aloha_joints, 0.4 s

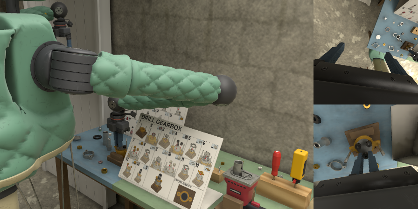R joints 77 33 -108 126 65 -77 106, 506 -21 98, 0 0 -100, -13 -99 0, 15. L joints 99 77 -84 117 -82 102 -141, 625 476 479, 0 0 -100, -3 -100 0, 110. Torso joints 745. Base. Camera -545 -955 762, 78 53 -32, 57 -82 1
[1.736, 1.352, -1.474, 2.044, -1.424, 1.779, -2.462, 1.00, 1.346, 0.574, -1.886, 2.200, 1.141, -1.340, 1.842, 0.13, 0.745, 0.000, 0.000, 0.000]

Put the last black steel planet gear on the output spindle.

[1.736, 1.352, -1.475, 2.045, -1.424, 1.778, -2.462, 1.00, 1.339, 0.568, -1.903, 2.187, 1.124, -1.324, 1.843, 0.00, 0.746, 0.000, 0.000, 0.000]
